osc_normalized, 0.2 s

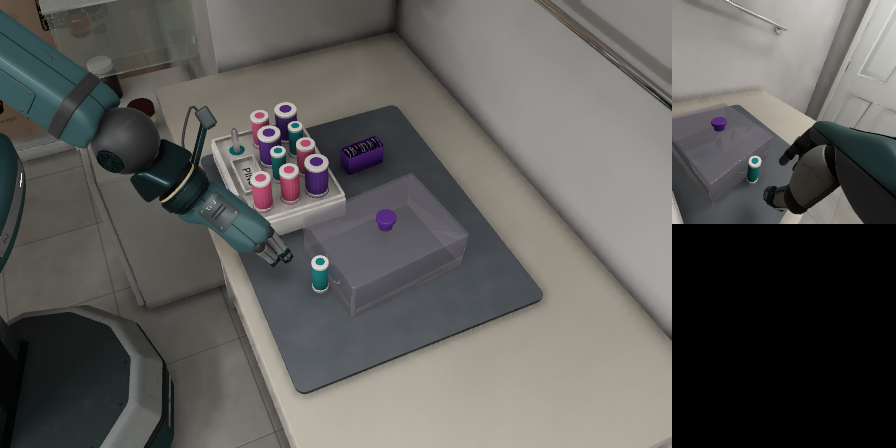R 569 -197 124, 37 26 -89, 57 -82 0, 21, tips 15 22 124, 15 73 126, 6 44 74. Base. Camera 562 -725 773, 12 64 -76, 99 -17 1

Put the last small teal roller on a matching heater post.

[0.091, -0.004, -0.028, 0.067, -0.100, -0.083, 0.56, 0.000, 0.000, 0.000, 0.000, 0.000, 0.000, 0.000, 0.000, 0.000, 0.000, 0.000, 0.000]
